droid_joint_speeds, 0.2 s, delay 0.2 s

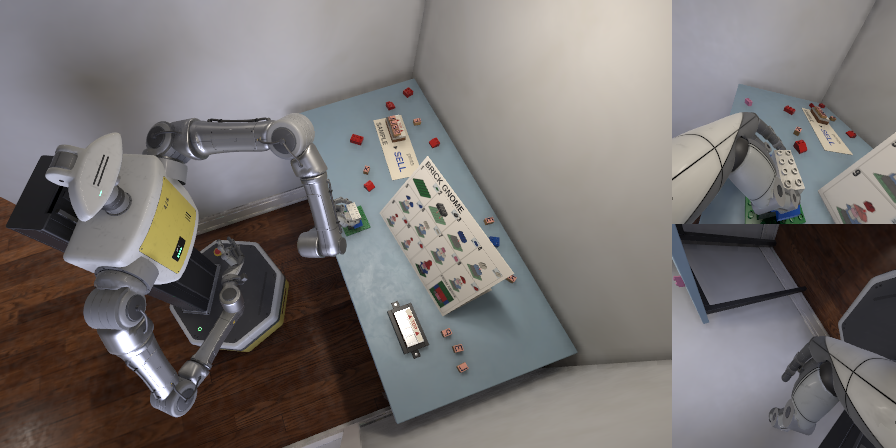R joints 6 36 -74 108 -75 34 -125, 140 90 719, -55 76 34, 21 52 -83, 26, tips 14 21 134, 16 81 135, 7 47 80, -11 44 71. L joints 106 22 -125 89 -99 94 40, 624 183 852, 72 35 -60, 45 -89 2, 37, tips 13 -15 134, 18 -87 135, 7 -49 67, -11 -46 60. Torso joints 623. Base. Camera 670 -352 1959, -8 40 -91, 99 9 -5

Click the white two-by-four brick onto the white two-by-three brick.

[0.00, 0.00, 0.00, 0.00, 0.00, 0.00, 0.00, 0.75, 0.000, 0.000, 0.000, 0.000, 0.000, 0.000, 0.000, 0.000, 0.000, 0.000, 0.000, 0.000, 0.00, 0.00, 0.00, 0.00, 0.00, 0.00, 0.00, 0.79, -0.007, 0.032, 0.010, -0.004, -0.033, 0.015, 0.000, 0.000, 0.000, 0.000, 0.000, 0.000, -0.001, 0.000, 0.000, 0.00]
